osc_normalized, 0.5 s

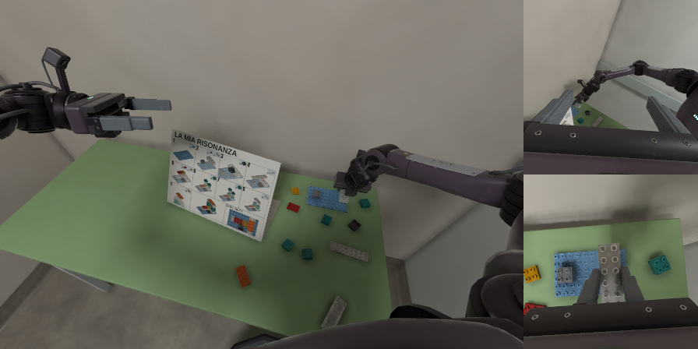R 543 -469 87, 36 -20 -91, -49 -87 0, 30. L 536 68 517, -21 -98 -7, -94 18 30, 110. Base. Head -16 48. Camera 132 -23 752, 64 -18 -75, -28 -96 0

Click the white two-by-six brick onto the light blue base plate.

[0.020, -0.037, -0.262, -0.012, -0.001, -0.021, 1.00, 0.000, 0.000, 0.000, 0.000, 0.000, 0.000, -1.00, 0.000, 0.000, 0.000, 0.000, 0.000]
